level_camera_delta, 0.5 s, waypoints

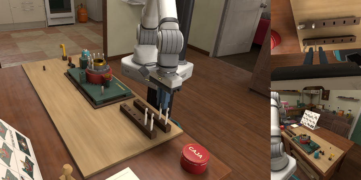R 117 424 656, 1 100 1, -56 0 83, 16. Camera 527, 3 49 87, 100 -5 0

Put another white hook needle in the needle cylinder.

R500504500500500500484
